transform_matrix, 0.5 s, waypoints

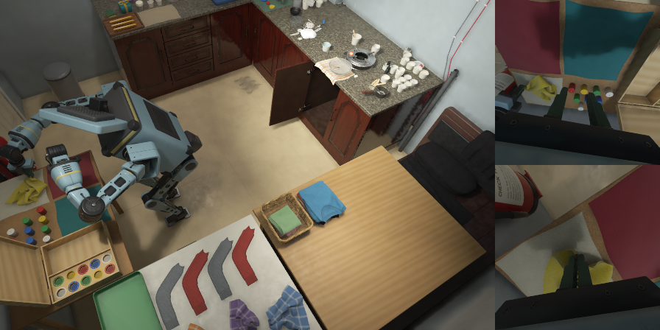R 658 -80 820, 3 0 -100, -97 25 -2, 4. L 463 170 990, 34 -2 -94, 8 100 1, 36. Base. Camera 36 1305 2361, -27 -49 -83, -89 45 3
right matrix: -0.251 -0.968 0.025 0.658 -0.968 0.251 0.001 -0.080 -0.007 -0.024 -1.000 0.820; gripper: 0.004
left matrix: -0.938 0.085 0.336 0.463 0.082 0.996 -0.021 0.170 -0.337 0.008 -0.942 0.990; gripper: 0.036
base: 0.000 0.000 0.000

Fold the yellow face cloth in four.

right matrix: -0.232 -0.970 0.069 0.663 -0.973 0.232 -0.005 -0.072 -0.011 -0.068 -0.998 0.852; gripper: 0.000
